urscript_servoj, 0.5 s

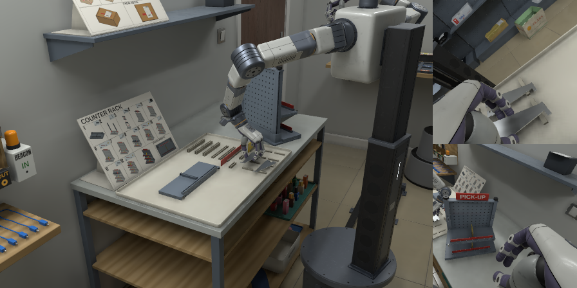R joints 94 91 -67 110 134 -81 -9, 380 -331 518, -22 35 -91, 73 68 9, 13, tips 15 33 124, 24 61 125, 7 61 125, -10 40 66, -22 39 59. L joints 72 68 -122 95 104 -71 -146, 281 411 42, 0 0 -100, 96 26 0, 26, tips 15 -23 124, 24 -62 125, 6 -66 125, -10 -43 56, -21 -41 52. Torso joints 829. Base. Camera -739 1617 791, 65 -64 -40, -71 -71 -2
servoj([1.6485, 1.5872, -1.1670, 1.9183, 2.3306, -1.4183, -0.1657]) # right
rq_move(220) # right
set_thumb([0.015, 0.033, 0.124]) # right
set_index([0.024, 0.061, 0.125]) # right
set_middle([0.007, 0.061, 0.125]) # right
set_ring([-0.010, 0.040, 0.066]) # right
set_little([-0.022, 0.039, 0.059]) # right
servoj([1.2612, 1.1912, -2.1348, 1.6640, 1.8230, -1.2351, -2.5490]) # left
rq_move(186) # left
set_thumb([0.015, -0.023, 0.124]) # left
set_index([0.024, -0.062, 0.125]) # left
set_middle([0.006, -0.066, 0.125]) # left
set_ring([-0.010, -0.043, 0.056]) # left
set_little([-0.021, -0.041, 0.052]) # left
set_torso([0.829])
set_base([0.000, 0.000, 0.0000])

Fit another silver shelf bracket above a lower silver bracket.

servoj([1.6679, 1.5491, -1.1440, 1.9137, 2.3064, -1.4438, -0.1549]) # right
rq_move(211) # right
set_thumb([0.015, 0.031, 0.124]) # right
set_index([0.024, 0.063, 0.125]) # right
set_middle([0.006, 0.063, 0.125]) # right
set_little([-0.021, 0.039, 0.059]) # right
servoj([1.2890, 1.2124, -2.1195, 1.7018, 1.8250, -1.2501, -2.4886]) # left
rq_move(225) # left
set_thumb([0.016, -0.036, 0.121]) # left
set_index([0.023, -0.056, 0.123]) # left
set_middle([0.006, -0.060, 0.122]) # left
set_ring([-0.010, -0.043, 0.055]) # left
set_little([-0.020, -0.040, 0.053]) # left
set_base([0.000, 0.000, 0.0002])
